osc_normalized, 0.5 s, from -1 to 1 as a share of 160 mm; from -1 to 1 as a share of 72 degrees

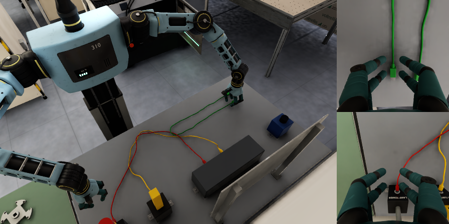R 464 -230 130, 0 0 -100, 0 100 0, 27, tips 18 -22 131, 19 22 131, -19 22 131, -19 -22 131. L 342 611 27, 0 0 -100, -100 5 0, 26, tips 19 21 131, 19 -21 131, -19 -21 131, -19 21 131. Base. Camera 845 -69 966, -54 28 -79, 53 84 -6

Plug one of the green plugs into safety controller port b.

[-0.001, -0.002, 0.000, 0.000, 0.000, 0.000, 0.51, 0.000, 0.000, 0.000, 0.000, 0.000, 0.000, 0.000, 0.000, 0.000, 0.000, 0.000, 0.000, -0.005, 0.001, -0.011, 0.000, 0.000, 0.000, 0.54, 0.000, 0.000, 0.000, 0.000, 0.000, 0.000, 0.000, 0.000, 0.000, 0.000, 0.000, 0.000, 0.000, 0.000, 0.000]
